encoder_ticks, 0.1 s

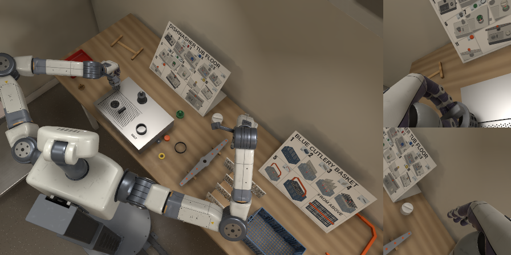R joints 7 90 39 107 93 -99 17, 404 -476 385, 0 0 -100, 100 0 0, 96, tips 15 -12 123, 21 106 124, 4 106 125, -13 107 122, -28 104 102. L joints 109 45 -108 114 66 -65 72, 561 148 172, -1 0 -100, -100 8 0, 6, tips 16 -36 124, 23 -58 125, 7 -57 126, -10 -42 56, -22 -42 51. Torso joints 698. Base. Camera -139 -394 1478, 41 7 -91, 34 -94 8
2126,3076,2496,3261,3106,925,2241,96,15,-12,123,21,106,124,4,106,125,-13,107,122,-28,104,102,3292,2561,815,3343,2795,1306,2864,6,16,-36,124,23,-58,125,7,-57,126,-10,-42,56,-22,-42,51,698,0,0,2048

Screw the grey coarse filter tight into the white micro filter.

2126,3076,2496,3259,3106,925,2240,96,15,-12,123,21,106,124,4,106,125,-13,107,122,-28,104,102,3297,2492,836,3445,2780,1084,3209,0,17,-57,116,22,-48,122,6,-45,121,-10,-43,56,-22,-42,51,698,0,0,2048
